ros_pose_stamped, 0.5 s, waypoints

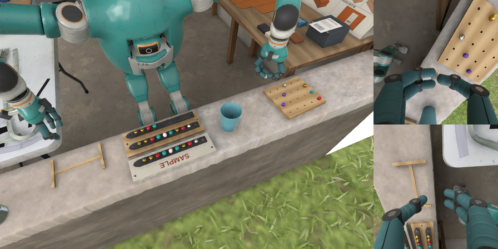R 381 -398 122, -1 1 -100, -100 0 1, 33, tips 0 -25 145, 12 24 146, -12 24 147. L 417 385 94, 0 1 -100, 87 50 0, 2, tips 0 11 130, 12 -8 131, -12 -8 131. Base. Camera 901 -101 679, -55 16 -82, 36 93 -5
right_pose: {position: {x: 0.3807, y: -0.3976, z: 0.1224}, orientation: {x: -0.706, y: 0.708, z: 0.007, w: 0.002}}
right_gripper: {position: 0.0326}
right_thumb: {thumb_x: 0.0000, thumb_y: -0.0254, thumb_z: 0.1451}
right_index: {index_x: 0.0115, index_y: 0.0242, index_z: 0.1463}
right_middle: {middle_x: -0.0115, middle_y: 0.0244, middle_z: 0.1466}
left_pose: {position: {x: 0.4166, y: 0.3847, z: 0.0942}, orientation: {x: -0.499, y: -0.866, z: -0.004, w: 0.003}}
left_gripper: {position: 0.0015}
left_thumb: {thumb_x: 0.0000, thumb_y: 0.0108, thumb_z: 0.1297}
left_index: {index_x: 0.0115, index_y: -0.0081, index_z: 0.1311}
left_middle: {middle_x: -0.0115, middle_y: -0.0076, middle_z: 0.1311}
base: {forward: 0.0000, left: 0.0000, turn_left: 0.000}

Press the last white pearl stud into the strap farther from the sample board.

right_gripper: {position: 0.0328}
right_thumb: {thumb_x: 0.0000, thumb_y: -0.0262, thumb_z: 0.1451}
right_index: {index_x: 0.0115, index_y: 0.0236, index_z: 0.1464}
right_middle: {middle_x: -0.0115, middle_y: 0.0245, middle_z: 0.1465}
left_pose: {position: {x: 0.4036, y: 0.1958, z: 0.0978}, orientation: {x: -0.716, y: -0.698, z: 0.001, w: 0.003}}
left_gripper: {position: 0.0000}
left_thumb: {thumb_x: 0.0000, thumb_y: 0.0081, thumb_z: 0.1286}
left_index: {index_x: 0.0115, index_y: -0.0056, index_z: 0.1303}
left_middle: {middle_x: -0.0115, middle_y: -0.0059, middle_z: 0.1304}
base: {forward: 0.0001, left: 0.0000, turn_left: 0.000}
